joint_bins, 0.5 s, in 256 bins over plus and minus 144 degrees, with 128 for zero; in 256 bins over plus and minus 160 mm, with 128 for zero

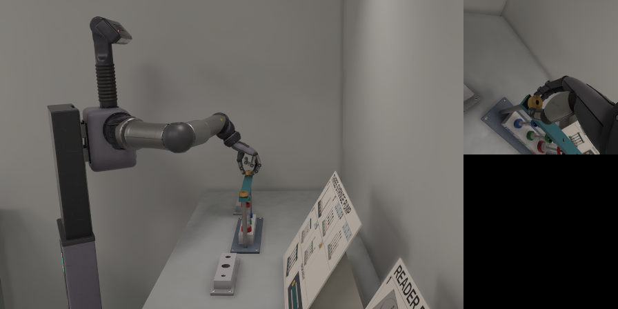R joints 99 74 82 124 -123 -83 80, 471 -249 190, -2 1 -100, 88 -47 -2, 21, tips 12 23 104, 20 57 105, 5 56 105, -8 34 48. Torso joints 806. Base. Camera -210 -1712 604, 38 90 -21, 92 -40 -4

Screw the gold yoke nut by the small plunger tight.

129 125 127 126 129 123 136 87 126 115 131 129 137 129 128 136 130 128 128 128 128 128 128 128
